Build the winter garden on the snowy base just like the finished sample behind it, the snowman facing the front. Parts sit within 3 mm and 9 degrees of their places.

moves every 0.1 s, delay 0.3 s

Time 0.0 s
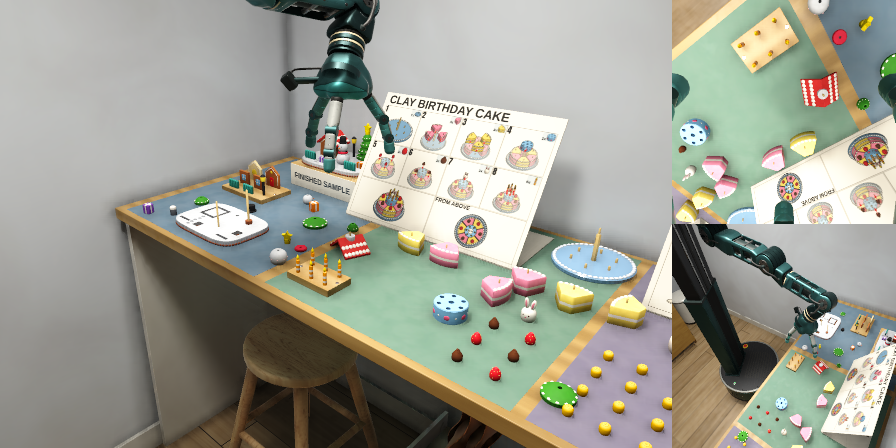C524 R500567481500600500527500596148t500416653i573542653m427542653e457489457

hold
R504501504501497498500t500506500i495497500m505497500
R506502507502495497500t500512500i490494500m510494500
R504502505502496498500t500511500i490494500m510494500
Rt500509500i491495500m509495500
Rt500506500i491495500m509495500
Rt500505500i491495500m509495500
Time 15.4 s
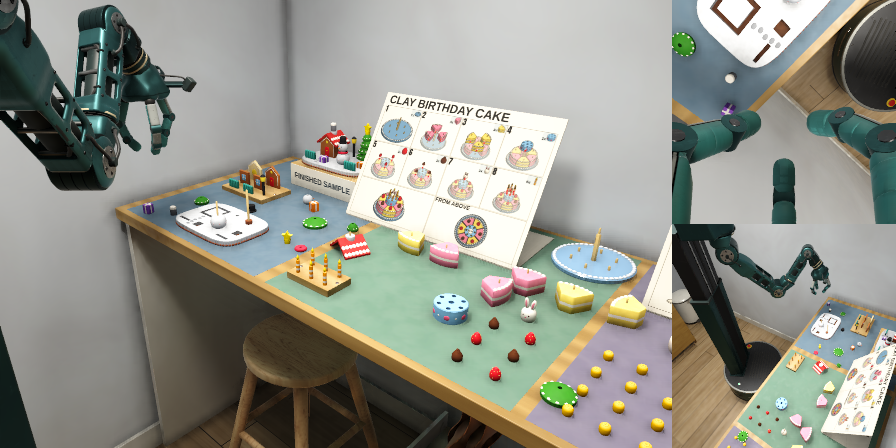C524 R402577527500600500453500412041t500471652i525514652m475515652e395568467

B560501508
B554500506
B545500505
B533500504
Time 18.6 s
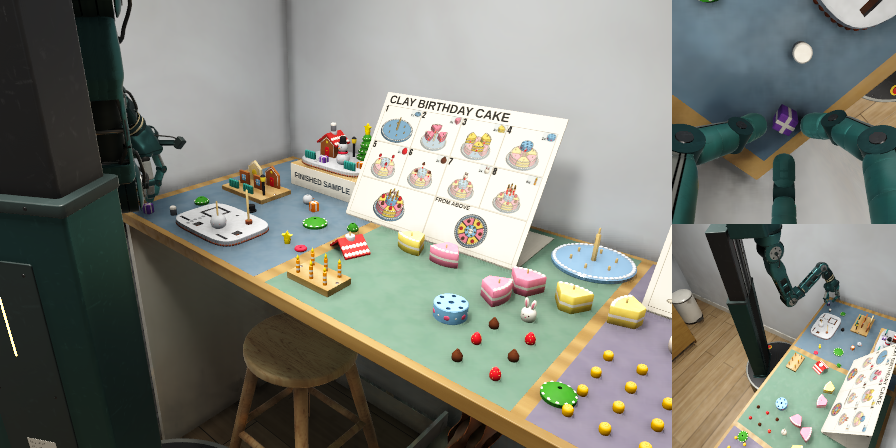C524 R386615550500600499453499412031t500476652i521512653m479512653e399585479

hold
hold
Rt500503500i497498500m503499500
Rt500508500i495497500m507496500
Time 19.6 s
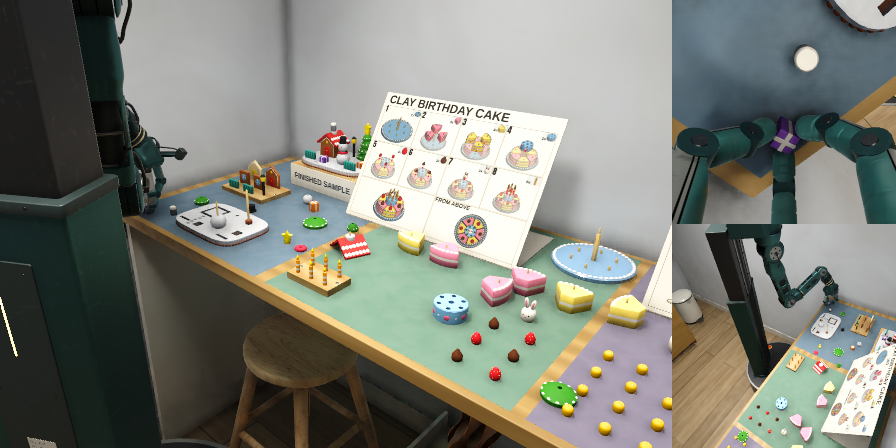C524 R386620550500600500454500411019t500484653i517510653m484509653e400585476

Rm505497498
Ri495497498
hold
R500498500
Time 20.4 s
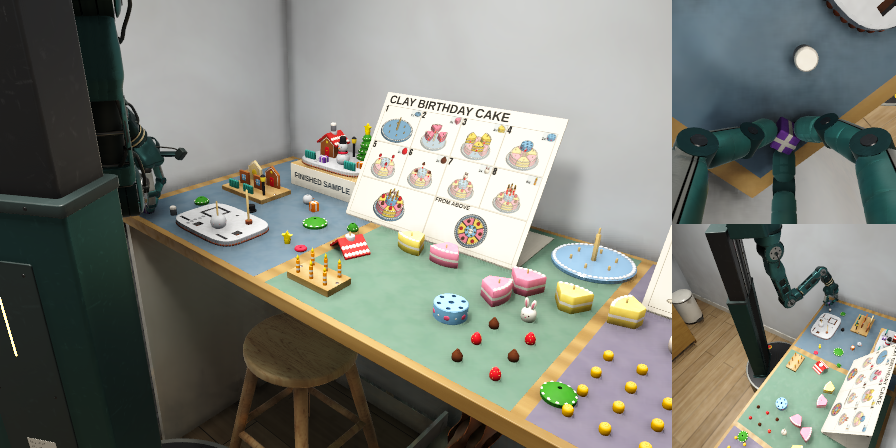C524 R386620550500600500454500411017t500485652i516509652m485509652e400585476

R551492464499509500500
R552497464500510499500
R547500467500511499500
R540501472499511499500
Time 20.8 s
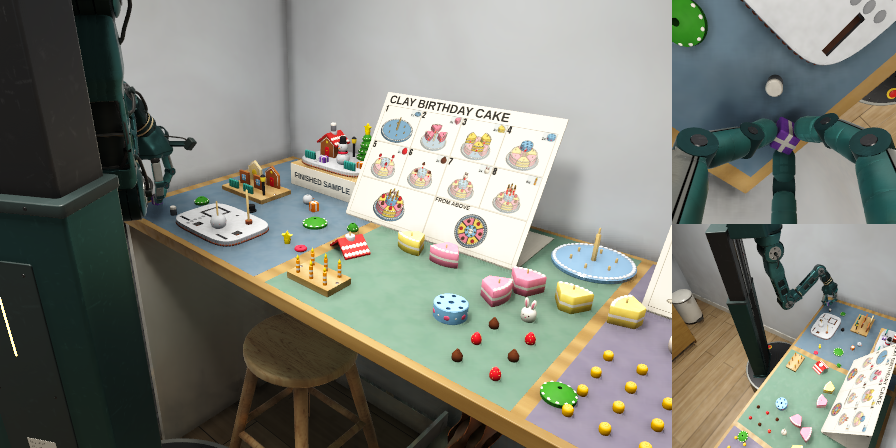C524 R396612543500600500449500414017t500485652i516509652m485509652e403586472

R528504481499509499500
R517507489500506499500
R508506495500503499500
hold
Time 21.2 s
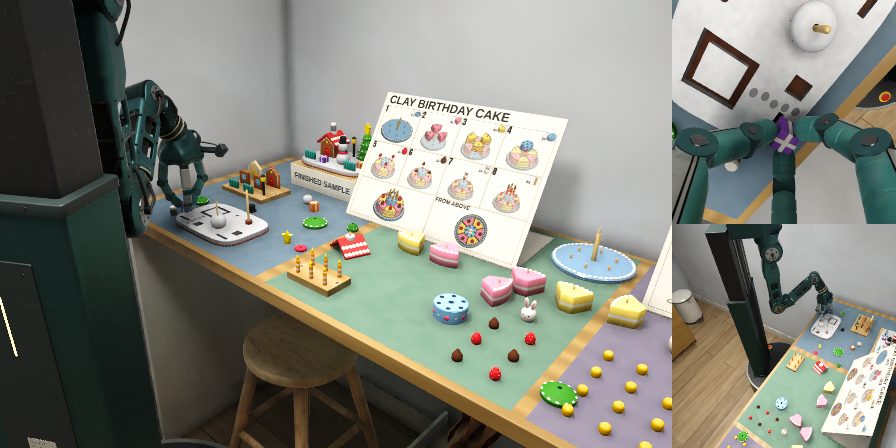C524 R416611529499600500436500423017t500485652i516509652m485509652e407587459

hold
hold
R500506501499500501500
R501511501499501502500
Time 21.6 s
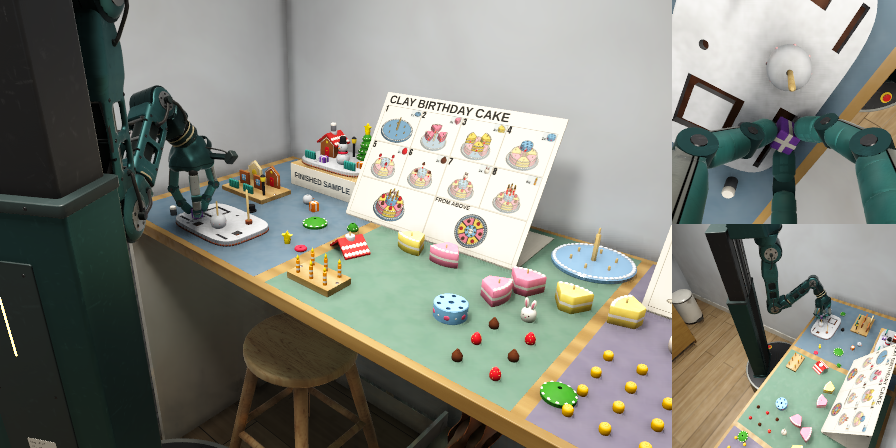C524 R421613526500600500432500427017t500485652i516509652m485509652e406587455

R501511500499501502500
R500508500500500501500
R500507500
R500507500
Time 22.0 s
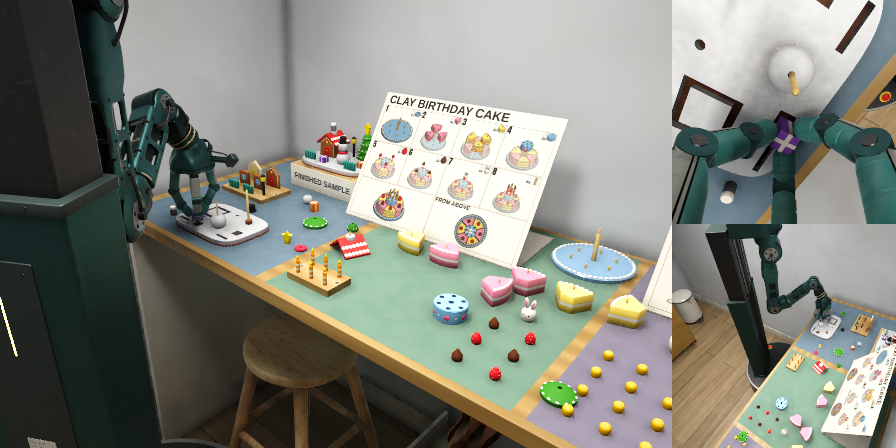C524 R421615526499600499432499427017t500485652i516509652m485509652e406587455

R500504500
Rt500502499m506496497
hold
hold
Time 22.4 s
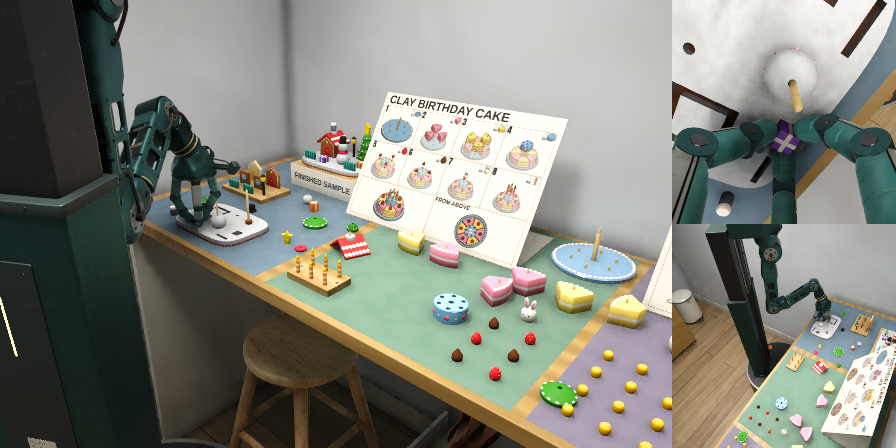C524 R421619526498600499432498427017t500485652i516509652m485509652e406587454

Rt500501500i497498499m503498499
Rt500501500i500500501m500500501
Rt500499500i501501500m499501500
Rt500498500i502501500m498501500
Rt500497500i502501500m498501500
Rt500497500i503502500m497502500
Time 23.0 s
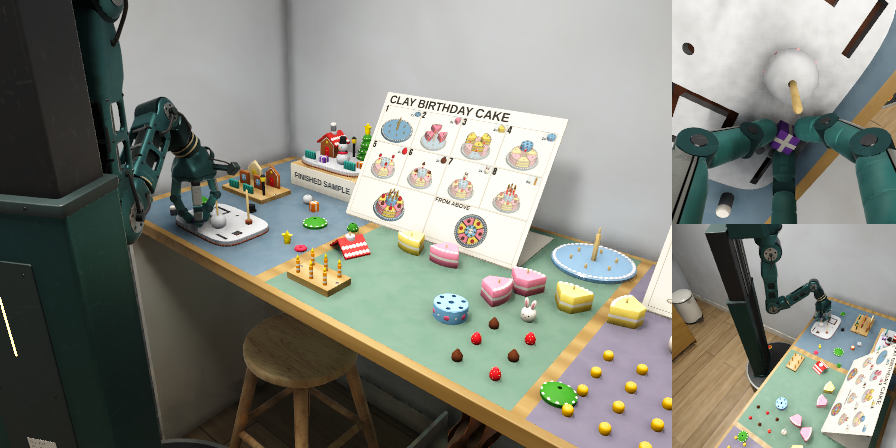C524 R421619526498600499432498427018t500485652i516509652m485509653e406587453

Rt500496500i504502500m497502500
Rm496502500
R500501500t500497500i503502500
hold
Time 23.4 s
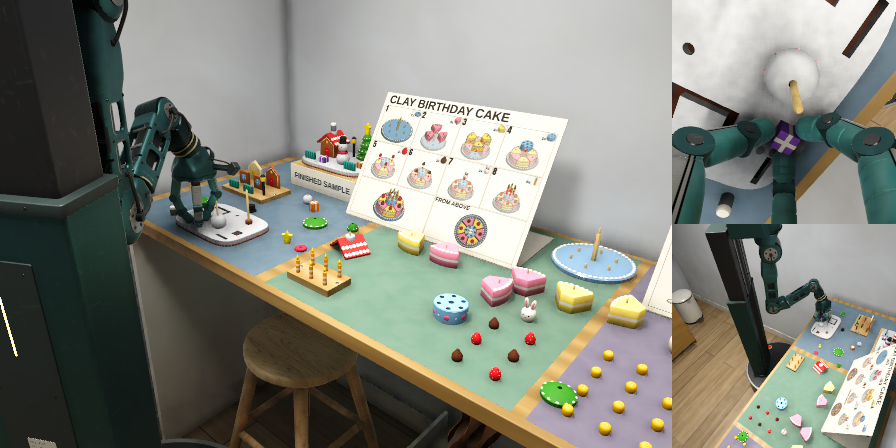C524 R421619526498600499432498427021t500482652i517510652m483510652e406587453

Ri502501501
Rt500497501i501500501
Rt500500501i498499499m502499499
Rt500502499i496498498m505497498
hold
R500496500t500502499i497498499
R500486500
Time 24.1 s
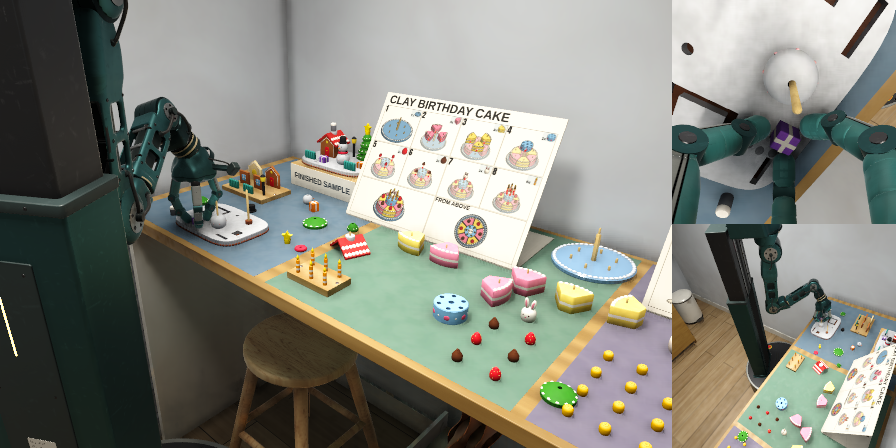C524 R421619526498600499432498427027t500479652i519511651m481511652e406587453

R502475503
R504465509t500496502i503502502m496502502
R511462521i503502503
R520465536500501500500m496502502
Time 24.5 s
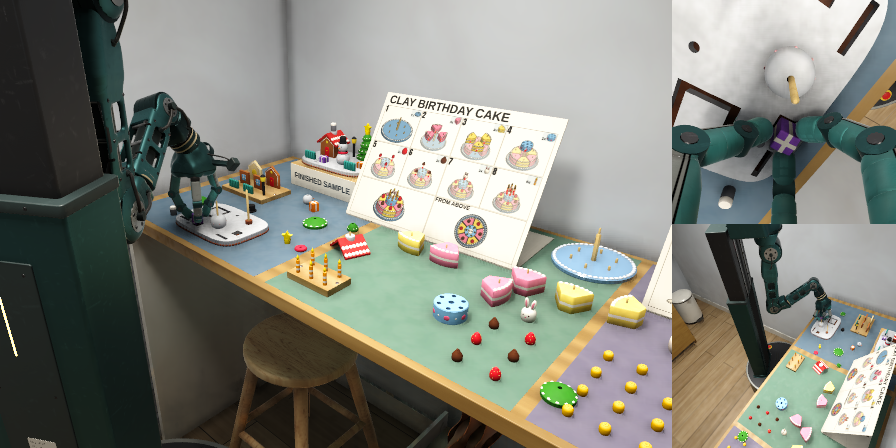C524 R421615526498600499432498427021t500481651i517510650m484509650e406587454

R527473548i501500501m499501501
R531483554499501499500
R532491556i499500499
R532496557501500499500
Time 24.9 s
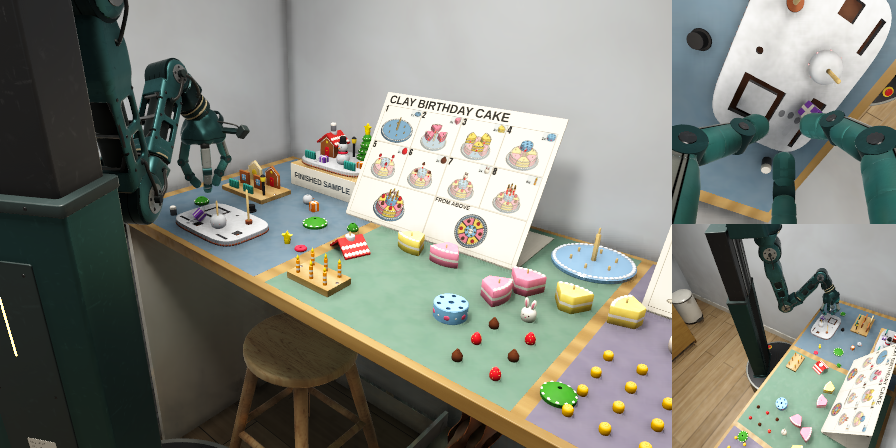C524 R427600538498600500431499427029t500478652i520512653m480511652e408586472

R532499557502499499500
R531500556
R528500552501499499500
R525501544
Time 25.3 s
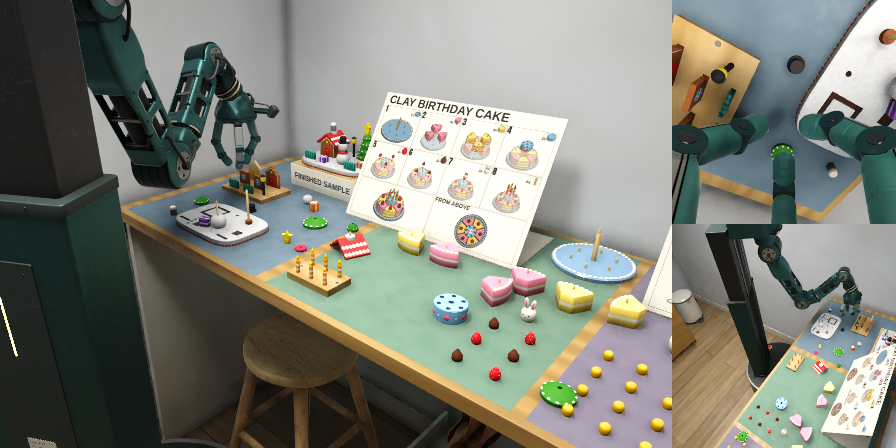C524 R441596562499600499431498428028t500477652i519511652m480511653e416579496

R519503533
R511507521502500499500
R505507511
R502504504
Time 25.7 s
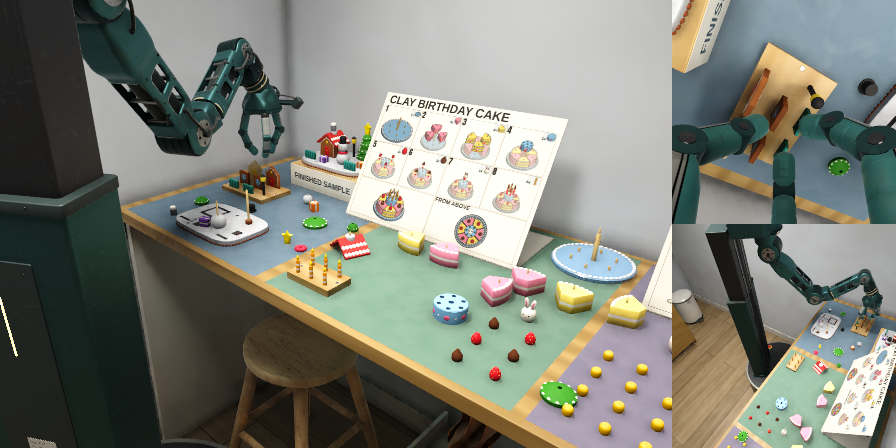C524 R453596583499600498432498427028t500477652i519511652m480511653e423567512

R500501501
hold
hold
hold
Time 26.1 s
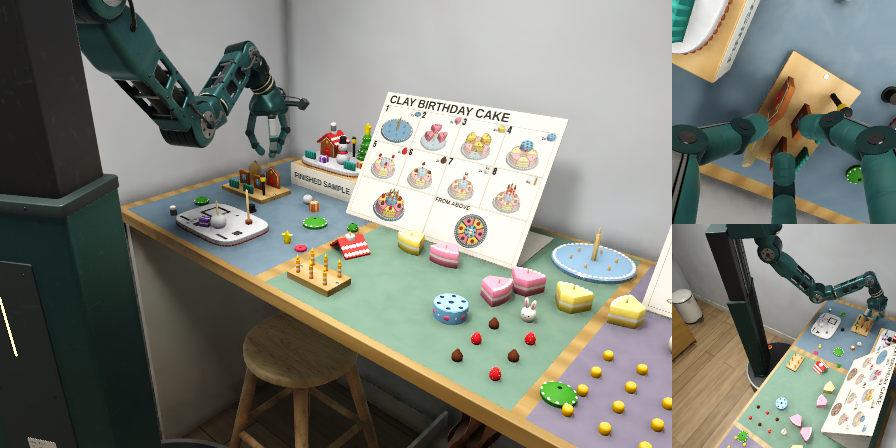C524 R455598587500600499432499427028t500477652i519511652m480511653e424564516

R500510500500499500500t500502500i498499500m502499500
R500520500500498500500t500503499i496498499m505497498
R500526500t500502500i499499500m502499500
R500527500t500503499i497498499m504498498
R500522500t500500501i501500501m499501501
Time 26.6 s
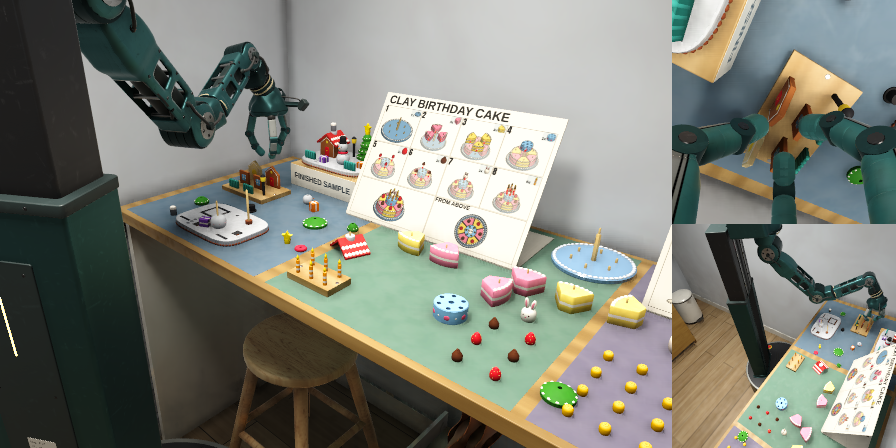C524 R455601587500600500433500426026t500478652i518511652m481511653e424565514

R500514500
R500507500m498501501
hold
hold
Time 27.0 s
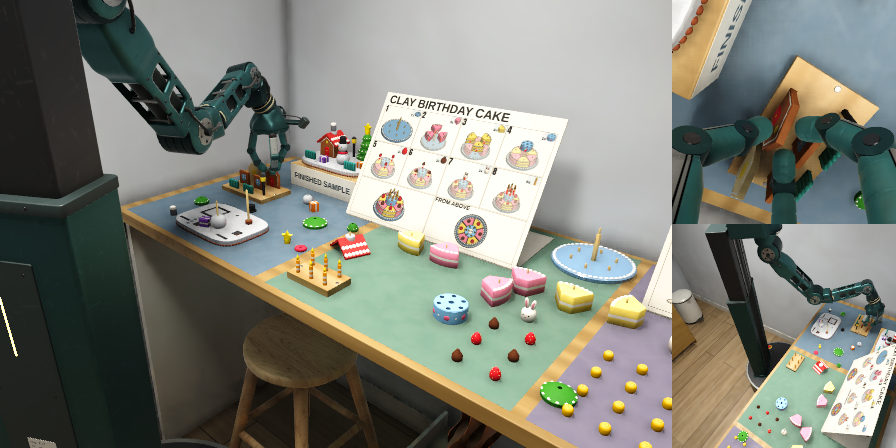C524 R455611587500600500433500426022t500480652i517510652m484509652e423567513

hold
Rt500506500i495497500m505497500
hold
Rt500506500i495497500m505497500
Rt500502499i498499499m502499499
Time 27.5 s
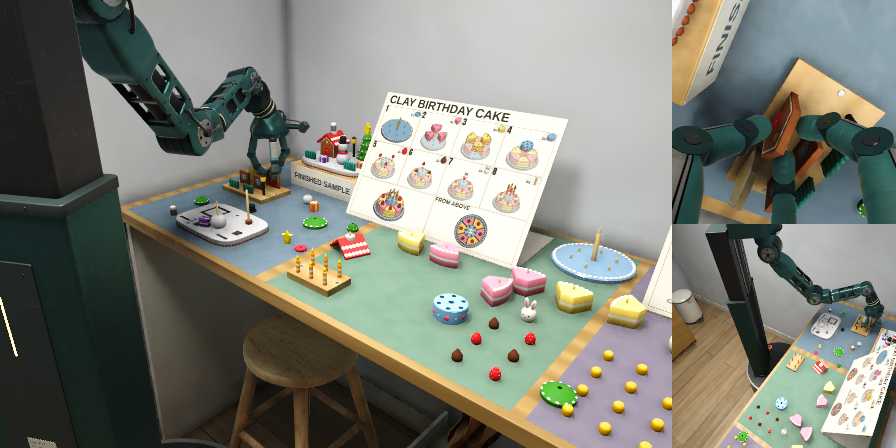C524 R455612587500600500433500426023t500480653i517510653m482510653e423567512

Rt500505498i494496497m506497497
Rt500507497i492496496m507496496
hold
Ri495497497
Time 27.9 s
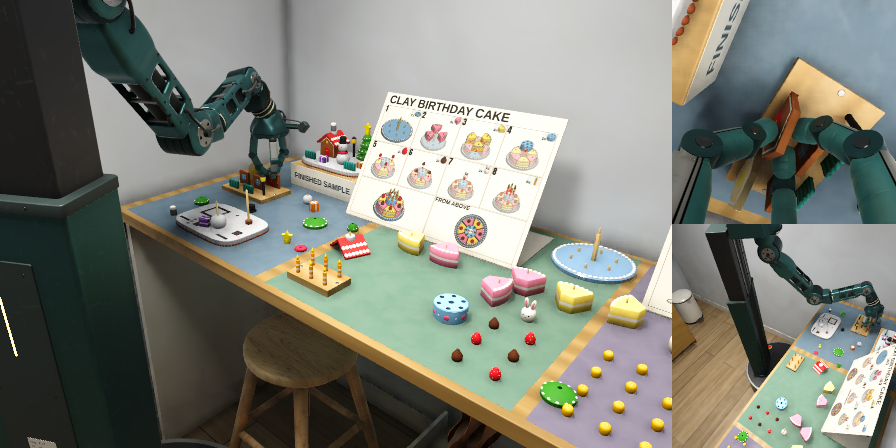C524 R455612587500600500433500426013t500485653i513507653m487507653e423567512

Rm504498498
hold
hold
R500491500
R500481500
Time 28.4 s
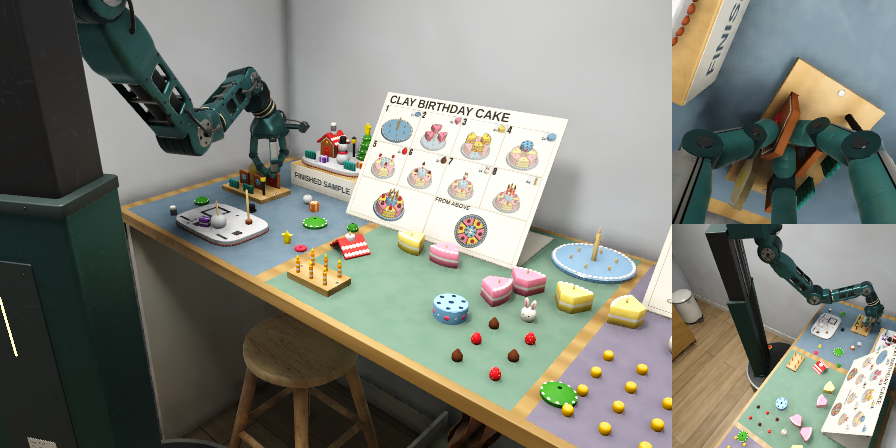C524 R455612587500600500433500426008t500486653i510506651m490506651e423567512

R498472497
R495466492
R486462480500501500500
R477464466500502500500
R469474454499502500500
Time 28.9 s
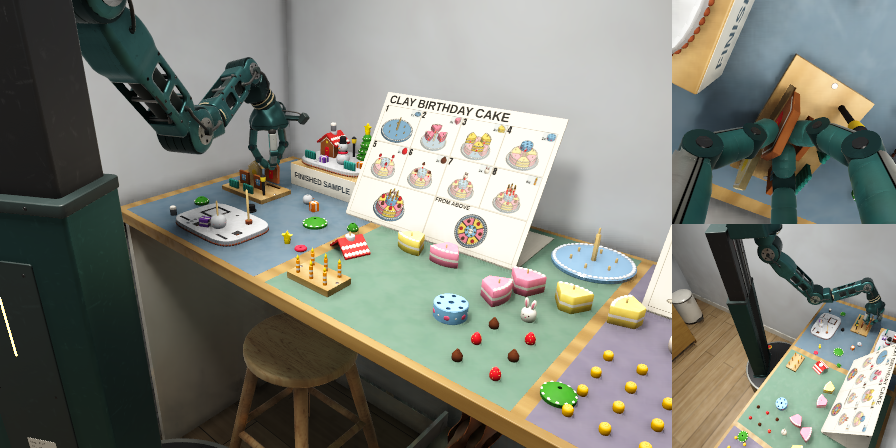C524 R454603586500600500433500426008t500486653i510506651m490506651e423567513

R465485448
R463495445499501501500
R463503445
R464511446
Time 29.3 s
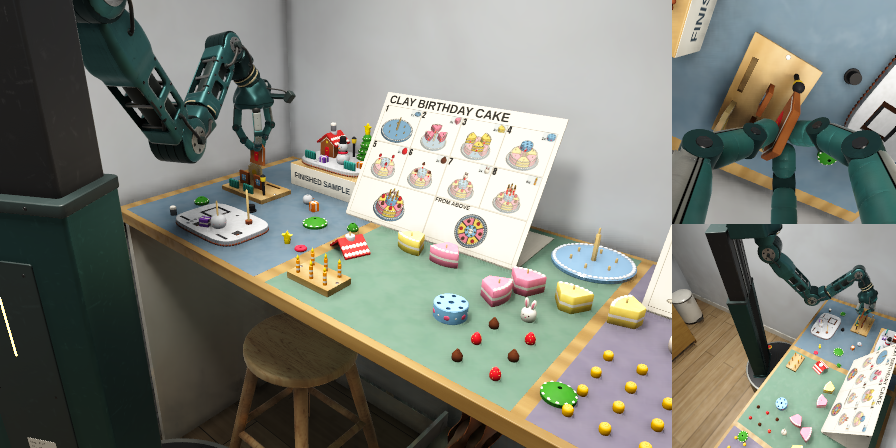C524 R446591574501600501432501427008t500486653i510506651m490506651e420571508

R467519450498499500500
R475528462
R484533475
R493529488
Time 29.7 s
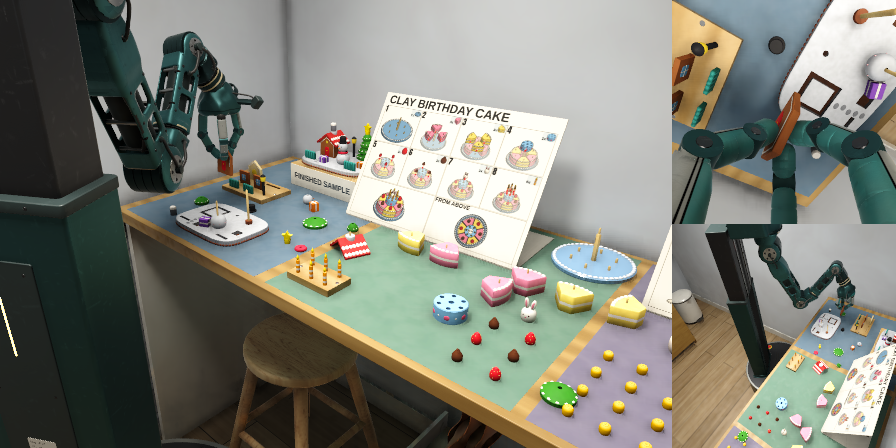C524 R430591550500600502431501428008t500486653i510506651m490506651e411581491

R497522496
R499512499
R500503500
hold
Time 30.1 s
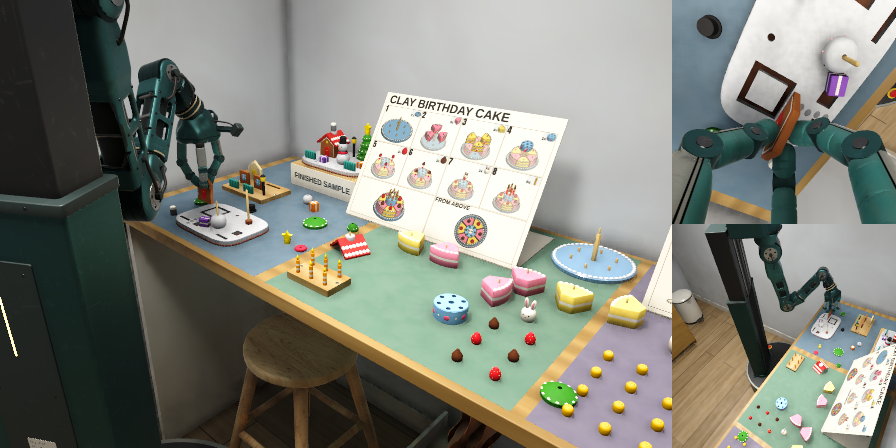C524 R423603539501600500432501427008t500486653i510506651m490506651e407586474

hold
R500503500502500499500
R500506499504499497500
R499507498505499497500
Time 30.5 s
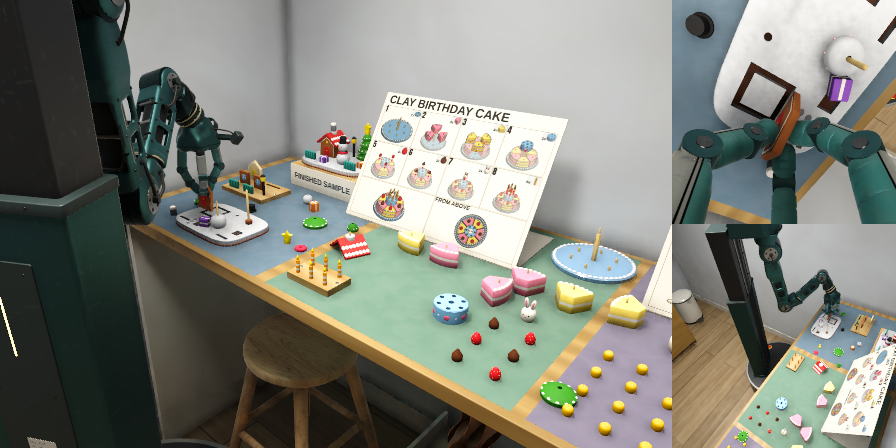C524 R423606538500600500432500427008t500486653i510506651m490506651e407586472

R499506499505500497500
R499506500503500498500
R500507500
R500508500501500500500
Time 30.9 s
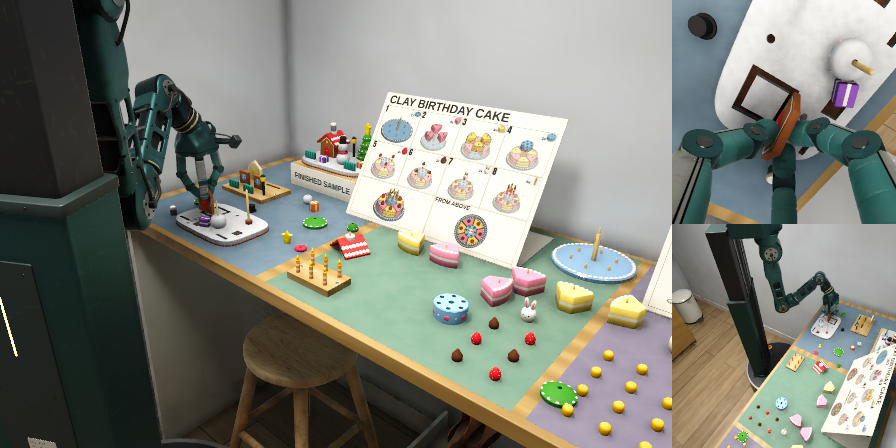C524 R423608538504600505432506427008t500486653i510506651m490506651e407587467

R500508500
R500505499
hold
hold
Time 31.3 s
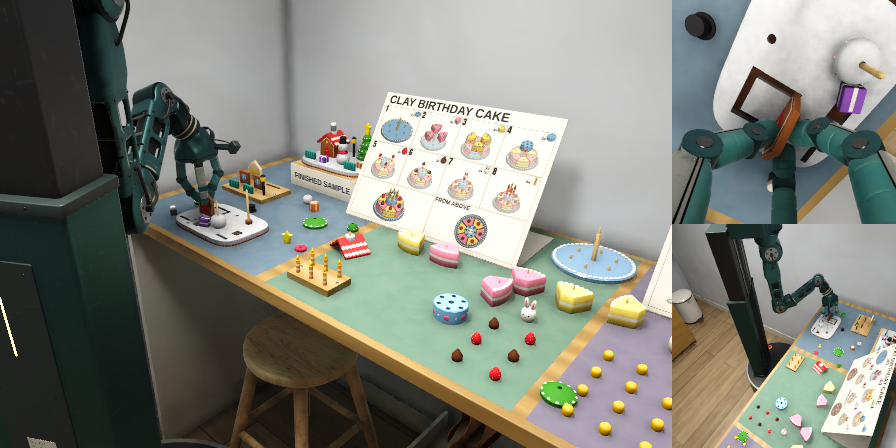C524 R422612538505600508432509427008t500486653i510506651m490506651e407587463

hold
Rt500505497
Rt500501499i501500500m499500500
Rt500496499i505503501m495503501
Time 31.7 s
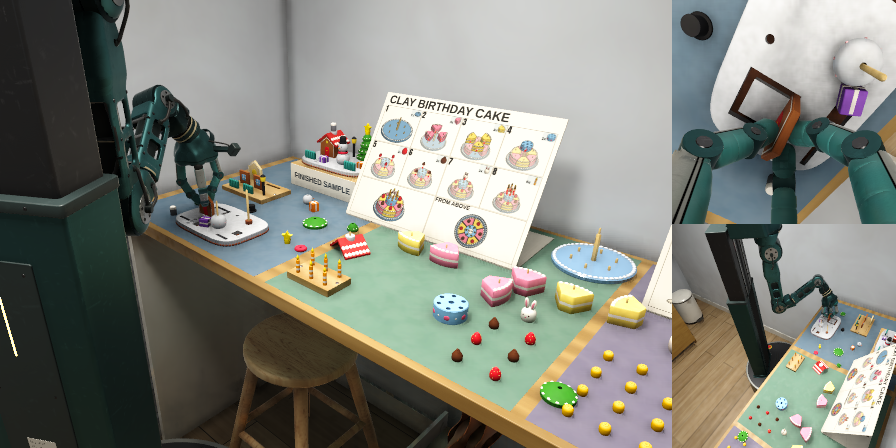C524 R422612538505600508433509427008t500486653i510506651m490506651e407587462

Rt500495500i507504502m494504502
Rt500495500i507504502m493504502
Ri504502501m497502501
Rt500499500i501501500
hold
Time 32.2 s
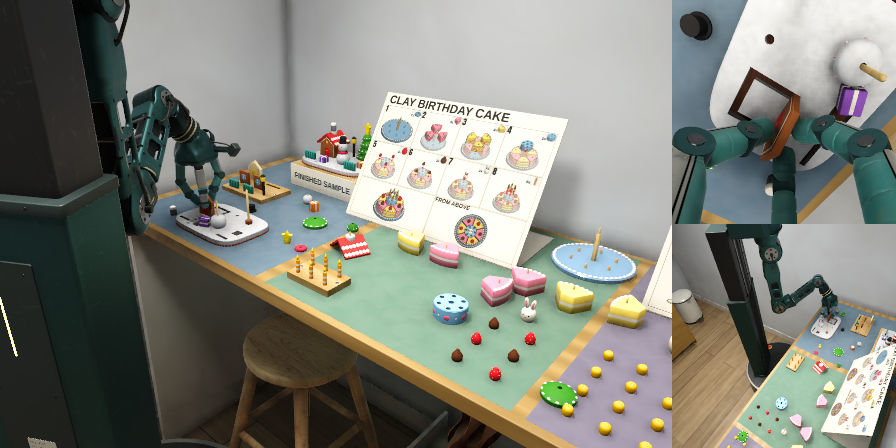C524 R422612538505600508432509427018t500482652i515509652m485509652e407587462

Rt500501500
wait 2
R500491500t500495500i505503500m495503500
R500482499499500500500
R501478491498502501500i504502500
R503479482496505503500t500498500
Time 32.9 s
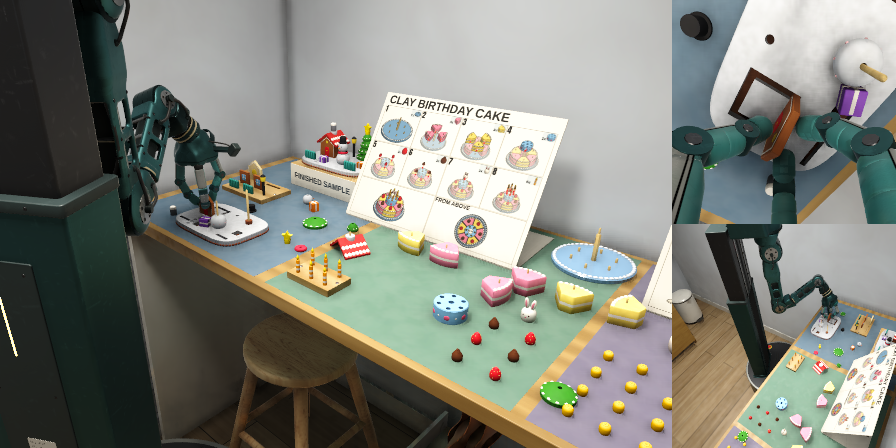C524 R423612538505600508432509427022t500481652i517510653m483510653e407587462

R504486475495506504500
R504496472495505503500
R503504477496503502500
R501506487498502501500
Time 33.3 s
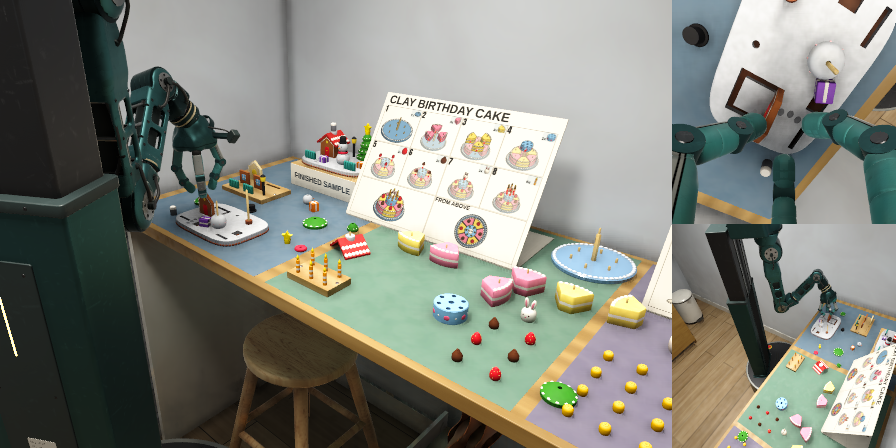C524 R423603533502600504429505430033t500475652i521512653m478513653e407587466

R500505495
R500502499
hold
hold
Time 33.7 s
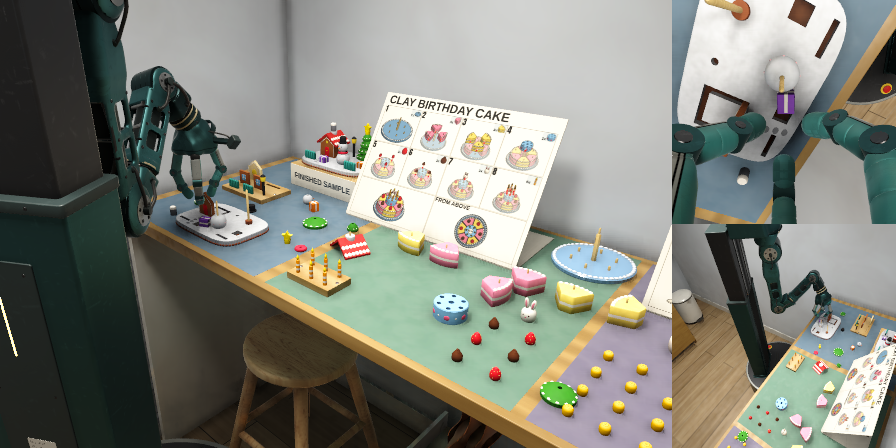C524 R424604525500600500426500433033t500475652i521512653m478513653e407587461

R501510500
R501520499
R500526499
R500526500
R500521500
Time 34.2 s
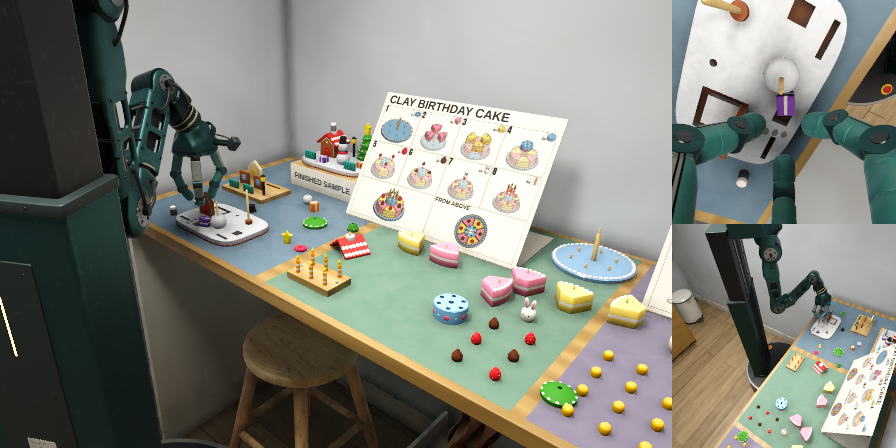C524 R424606525500600500426500433033t500475652i521512653m478513653e407587459

R500514500
R500507500
hold
hold
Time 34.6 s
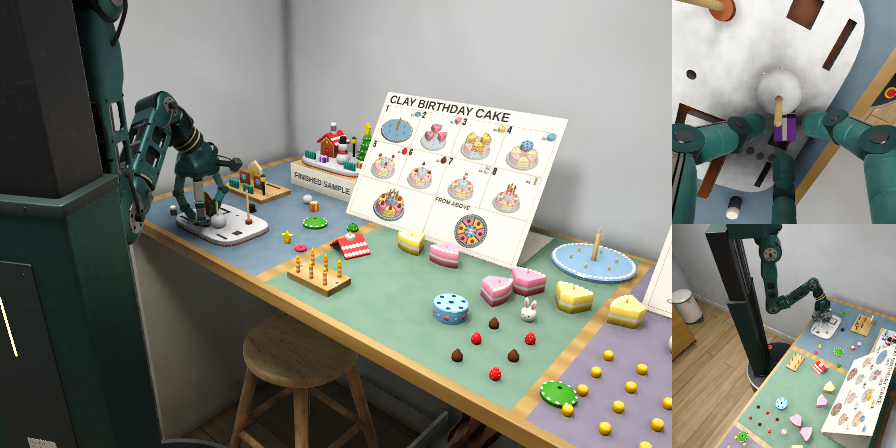C524 R424617524500600500426500433033t500475652i521512653m478513653e406587453

hold
Rt500505500i495497500m505497500
hold
Rt500505500i495497500m505497500
Rt500505500i496498500m505497500
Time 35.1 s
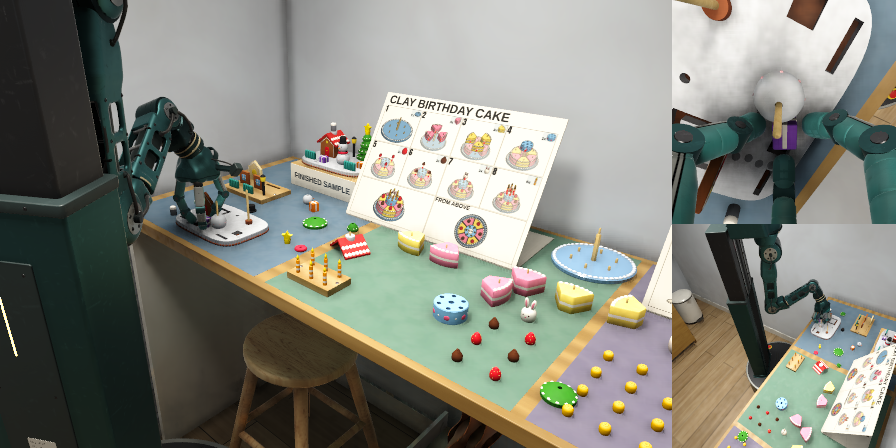C524 R424618524500600500426500433033t500475652i521512653m478513653e406587452

Rt500504499i495497498m505497498
Rt500504498i494496497m506496497
Rt500505498i492496497m506497497
hold
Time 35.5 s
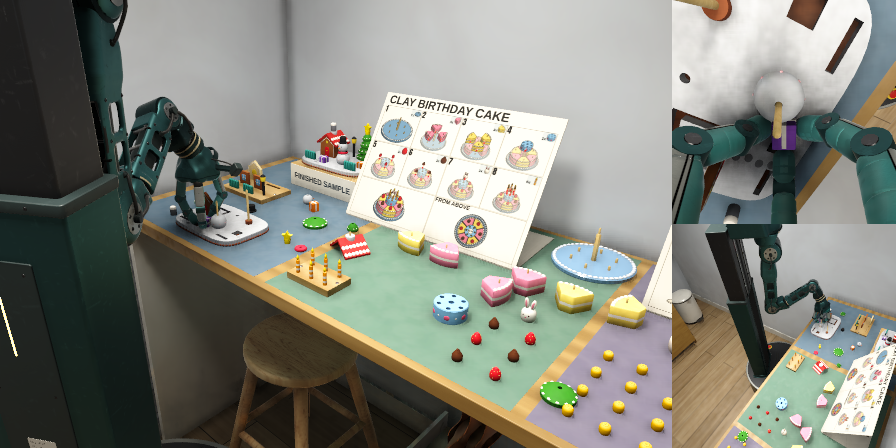C524 R424618524500600500426500433021t500481653i517510653m484509653e406587452

hold
R499490500
R498480501t500504499i495497498m501500500
R499469501
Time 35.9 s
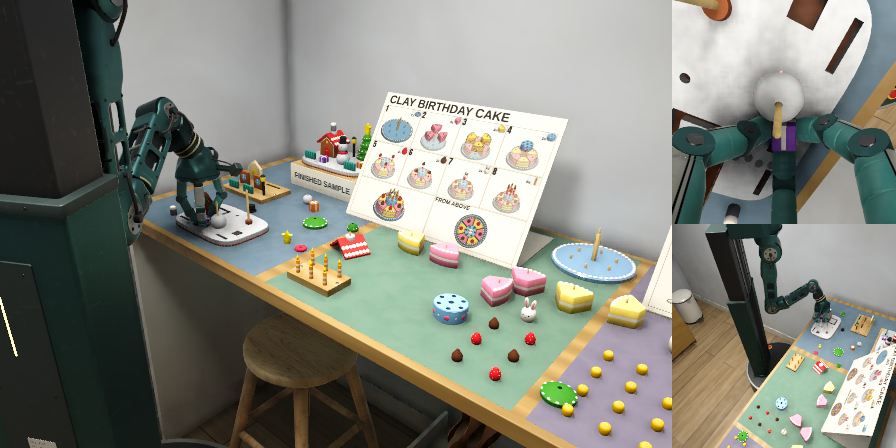C524 R424618524500600500426500433015t500482652i515509653m489507651e406587452

R502461501
R514455504499504497500t500504498
R528455506499508495500
R544467500499512495500
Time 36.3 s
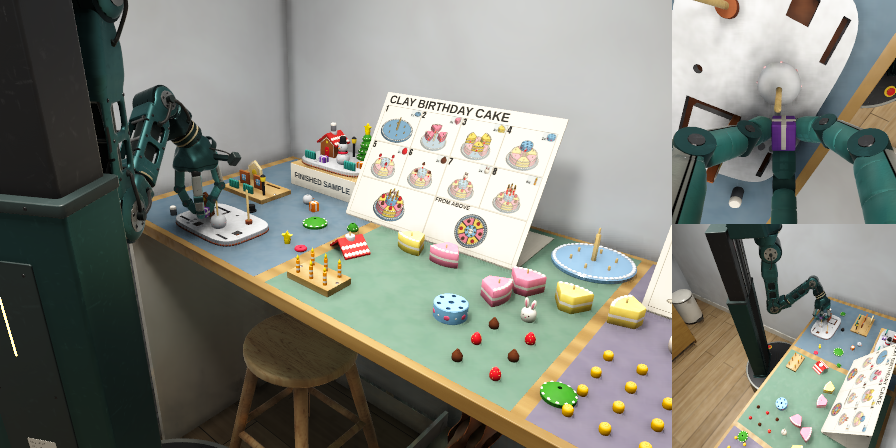C524 R424610525500600500426500433016t500482653i515509653m488507651e406587456

R554486490498516496500
R545513484497517497500t500505498i494496497m502498499
R529535484497515499500
R513544489498511499500i494496497
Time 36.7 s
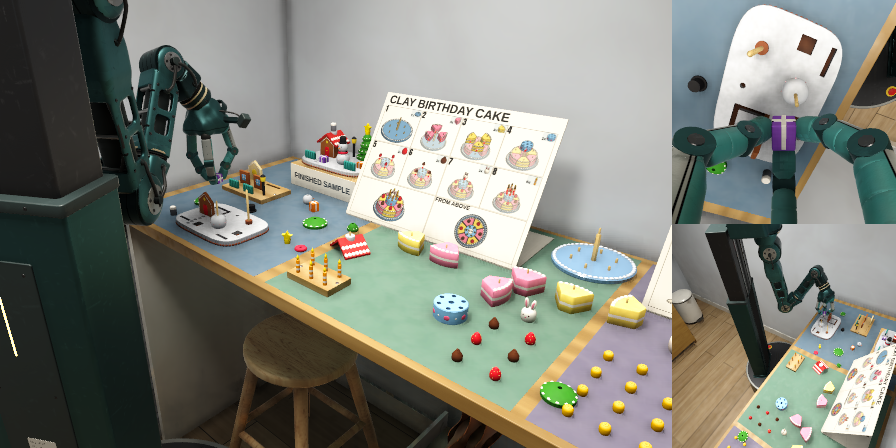C524 R438592525506600499418505444016t500482653i515509653m488507651e411586474

R504543496499506498500i494496497
R500534500
R500523500
R500512500
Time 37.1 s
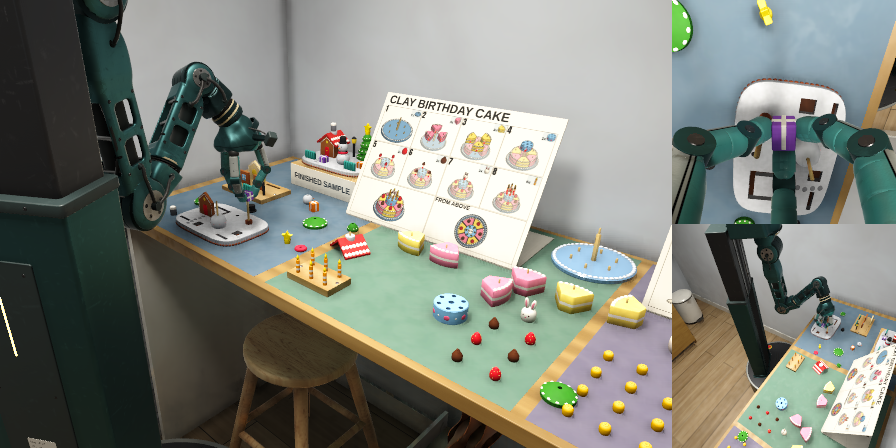C524 R449604520506600495409503460016t500482653i515509653m489507651e409587467

Rt500504498i496497497m501499499
Ri496497497
Ri496497498
R500500500500501500500i495496498
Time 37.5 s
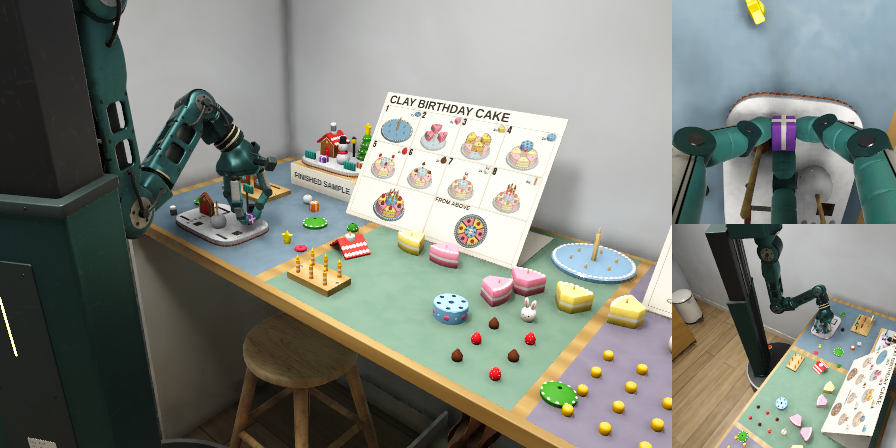C524 R449614520507600494408505461015t500482653i515509653m489507651e407587461

R500501499502501502500
R501503499503501503500
R501505499503501503500
R500507500502501502500
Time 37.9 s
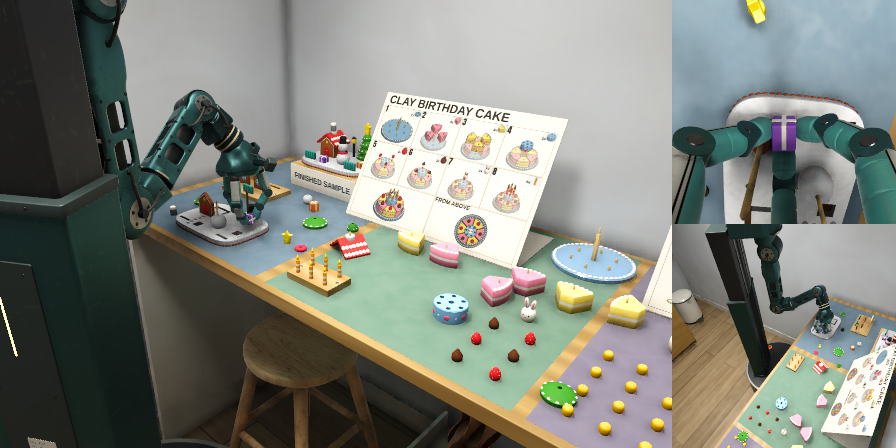C524 R449615520508600494408505462016t500482652i515509653m489507651e407587461

R500508500
R500507500
hold
R500501500t500504499i496496498
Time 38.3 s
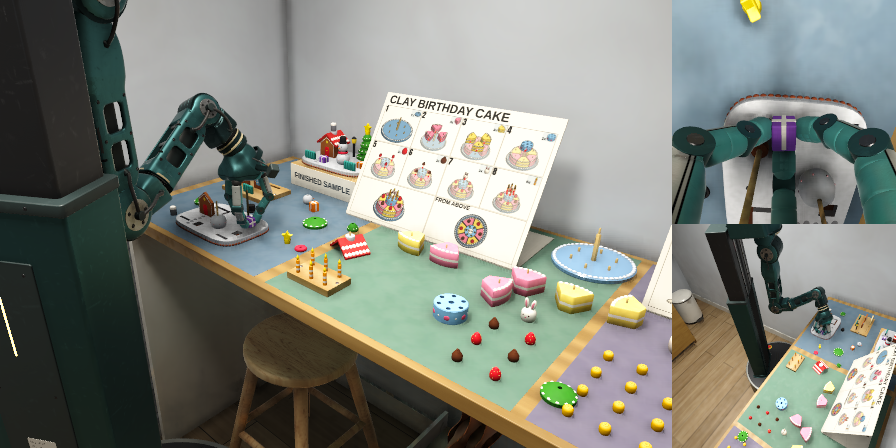C524 R449617519503600498407503463016t500482652i515509653m489507651e406587459

hold
hold
Rt500502499i498498499m500499500
Rt500500499i499500500
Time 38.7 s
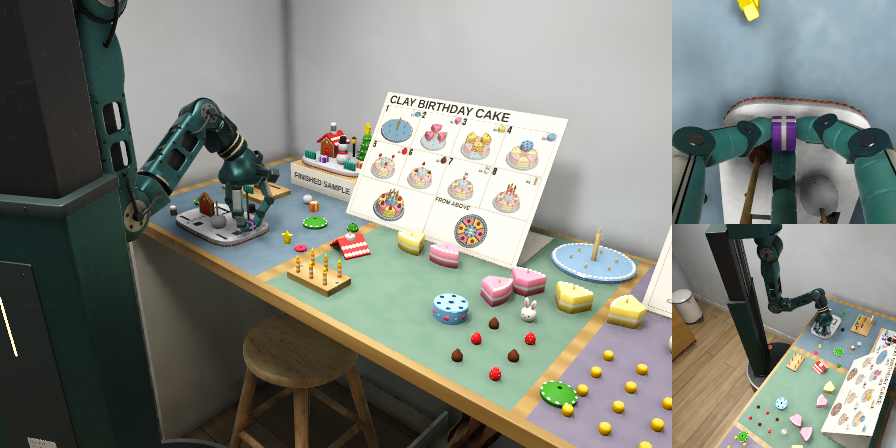C524 R449619519503600498407503463016t500482653i515509653m489507651e406587459

Rt500499500i501500500m499501500
Rt500498500i502501500m498501500
Rt500498500i502501500m497502500
Rt500497500i503502500m497502500
Ri503502500m496502501
Rm496503501
Rm496502501
